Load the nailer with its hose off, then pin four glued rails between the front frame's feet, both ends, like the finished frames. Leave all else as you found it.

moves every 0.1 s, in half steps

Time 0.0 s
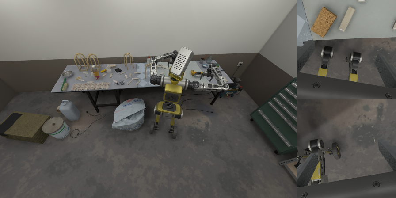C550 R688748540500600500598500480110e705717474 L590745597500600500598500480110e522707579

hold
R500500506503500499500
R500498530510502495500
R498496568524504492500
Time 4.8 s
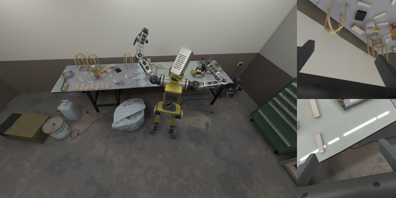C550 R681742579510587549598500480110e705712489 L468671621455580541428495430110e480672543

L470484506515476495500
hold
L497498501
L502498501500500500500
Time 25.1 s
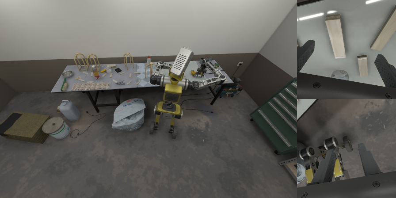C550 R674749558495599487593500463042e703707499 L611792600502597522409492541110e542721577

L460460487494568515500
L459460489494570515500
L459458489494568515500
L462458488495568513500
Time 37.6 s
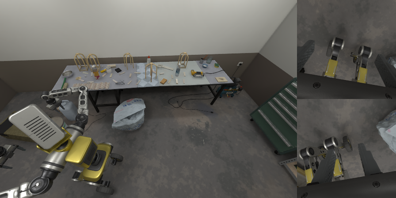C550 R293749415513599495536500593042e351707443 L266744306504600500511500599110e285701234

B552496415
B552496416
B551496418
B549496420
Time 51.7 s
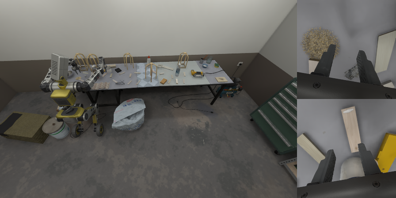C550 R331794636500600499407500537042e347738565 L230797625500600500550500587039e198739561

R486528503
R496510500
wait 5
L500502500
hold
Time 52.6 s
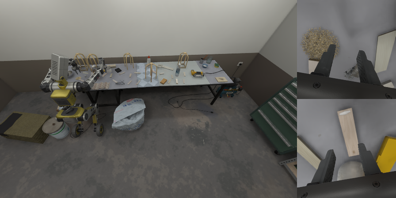C550 R330796636500600500407500537042e346740566 L230797625500600500550500587039e198740561

hold
hold
R491516497
R484534492
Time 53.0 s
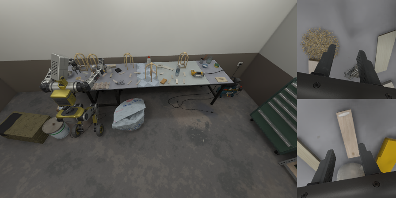C550 R328798635500600500407500537042e346740566 L230797625500600500550500587039e198740561

R482544491
R488544493
R493538497502500501500
R496530499
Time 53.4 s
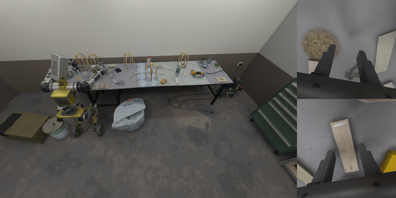C550 R326807634500600500407500537042e347745565 L230797625500600500550500587039e198740561

R500516500
R500506500500500500460
R500500500500500500460
R500500500500500500464
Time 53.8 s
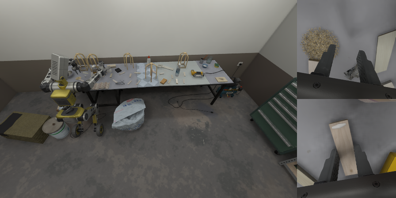C550 R326808634500600500407500537027e347746565 L230797625500600500550500587039e198740561

hold
R500496500
R503474499
R508450495
R531436480
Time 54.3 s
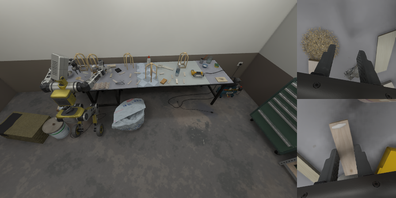C550 R327801633500600501407500537027e349743565 L230797625500600500550500587039e198740561

R555434461e574460468
R567440440
R563450423
R552466413
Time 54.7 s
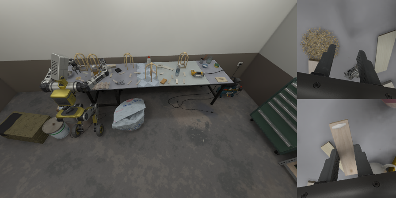C550 R341789620500600501407500537027e368736555 L230797625500600500550500587039e198740561

R540476410
R528486425
R518490445
R509496471
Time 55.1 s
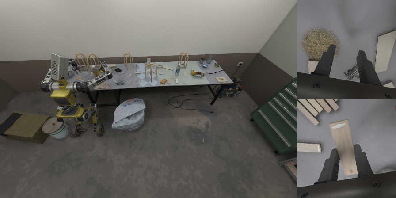C550 R347786605500600501407500537027e381736542 L230797625500600500550500587039e198740561

hold
hold
hold
R500500500 B500500499
Re501492498 B500500489
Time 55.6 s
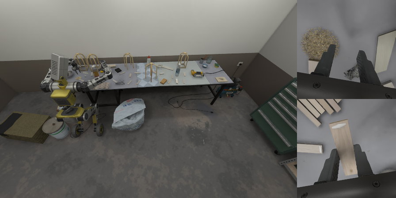C550 R347786605500600500407500537027e382736542 L230797625500600500550500586039e199740561

B500500472
R503500499 L504500500 B500500457
B500500452
B500500460
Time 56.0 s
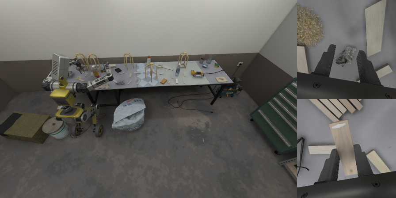C550 R361786596500600500412500547027e388735529 L247797629500600500559500580039e208739568

B500500478
R497500501
L496500500
R497500501
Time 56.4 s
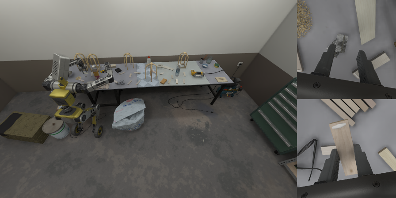C550 R365786592500600500414500551027e390735524 L252797630500600500562500578039e212739570

hold
L502500501
hold
hold
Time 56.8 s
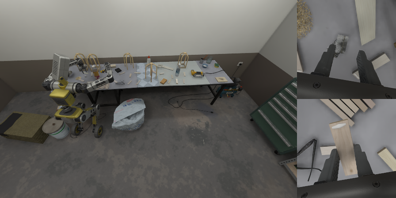C550 R364786592500600500414500551027e390735524 L252797630500600500562500578039e211739570

hold
L489520500500500500493
L478542502500498500500
L475552504
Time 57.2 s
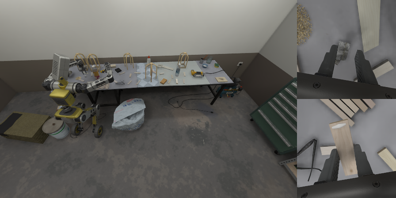C550 R364786592500600500414500551027e390735524 L249803630500600500562500579032e210741570

L482544502
L489534500
L496524500
hold
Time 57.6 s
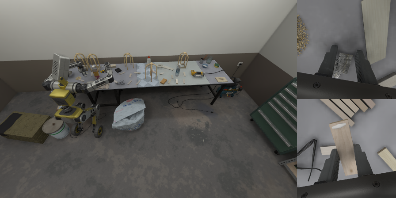C550 R364786592500600500414500551027e390735524 L247809630500600500562500579032e208745570

L502504501
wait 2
L500502500
L500502500500500500497
hold
L500500500500500500497
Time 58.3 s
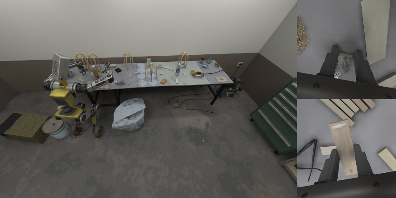C550 R364786592500600500414500551027e390735524 L248809630500600500562500579029e208745570

hold
L500500500500500500497
hold
hold
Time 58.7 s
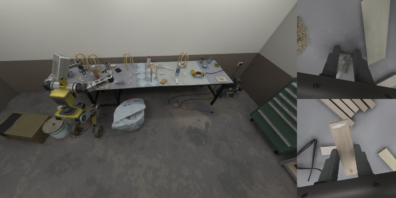C550 R364786592500600500414500551027e390735524 L248809630500600500562500579024e208745570

L500492500
L500480500
L500464500
L496454494
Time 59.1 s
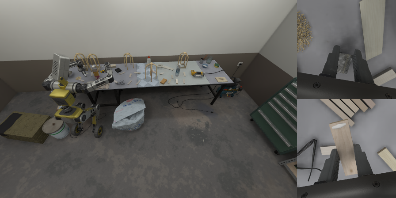C550 R364786592500600500414500551027e390735524 L247804630500600500562500579024e208743570

L476456468
L453464438
L437474417
L430480406
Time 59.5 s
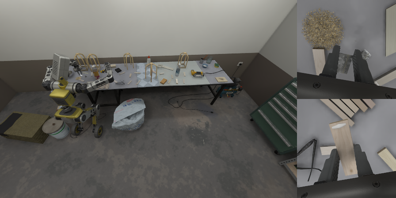C550 R364786592500600500414500551027e390735524 L237796616500600501562499579024e190738566

L427482403
L429482405
L435484410
L441486418
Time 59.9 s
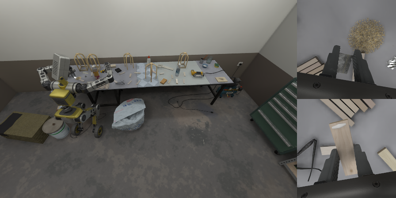C550 R364786592500600500414500551027e390735524 L223793597500600501562499579024e168736553

L453488438
L469492457e465492463
L485498477
hold
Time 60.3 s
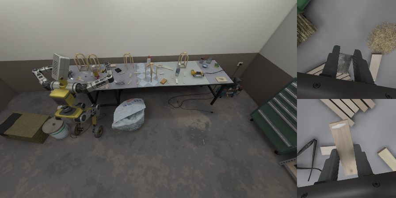C550 R364786592500600500414500551027e390735524 L217791589500600501562499579024e160735545

L498502499
hold
hold
R500492500e500494500 L500492500e500494500
R500480500e500482500 L500480500e500482500
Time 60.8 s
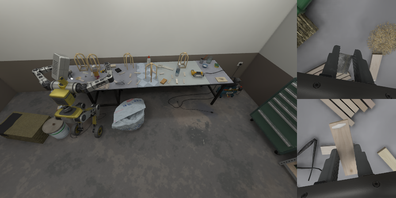C550 R364785592500600500414500551027e390735524 L217790589500600500562500579024e160735545

R500468500e500468500 L500468500e500468500
R500458500e500458500 L500458500e500458500
R500448500e500452500 L500448500e500454500
R500444500e500452500 L500444500e500452500
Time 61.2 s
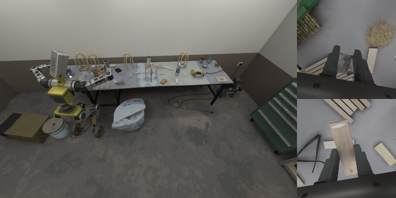C550 R364775592500600500414500551027e390726524 L217780589500600500562500579024e160727545

R500452500e500454500 L500452500e500454500
R500456500e500456500 L500456500e500454500
R500458500e500456500 L500458500e500456500
R500456500e500456500 L500456500e500456500
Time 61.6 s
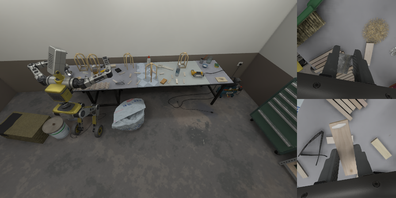C550 R365765592500600500414500551027e390716524 L217770589500600500562500579024e160717545

R500454500e500456500 L500456500e502456501
R500458500e500458500 L500458500e500458500
R500462500e500460500 L500462500e500460500
R500462500e500460500 L500460500e500460500
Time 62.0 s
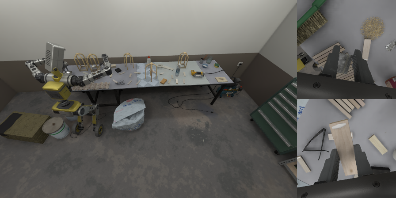C550 R365756592500600500414500551027e390707524 L217761589500600500562500579024e160707545

R500462500e500460500 L500460500e500460500
R500468500e500462500 L500468500e500462500
R500480500e500472500 L500482500e500472500
hold
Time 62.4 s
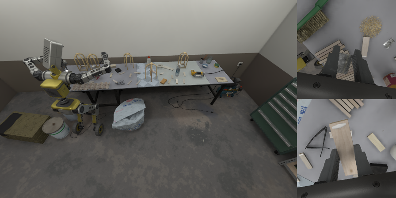C550 R365751592500600500414500551027e390700524 L217756589500600500562500579024e160700545

Re500498500 Le500498500
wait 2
B499500500
B496500499
L500498500 B491500497
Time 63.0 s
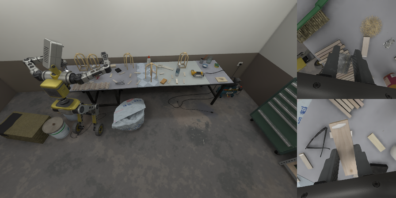C550 R365751592500600500414500551027e390699524 L217756588500600500562500579024e160700544

B484500494
B478500492
B473500491
B468500489
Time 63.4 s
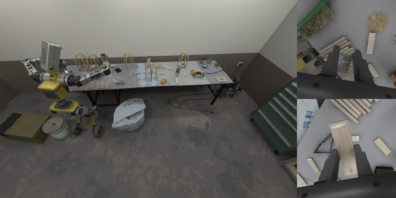C550 R366751581500600500415500552027e390699512 L219756581500600500563500577024e160700538

B462501487
B457501485
B453501484
B449501483
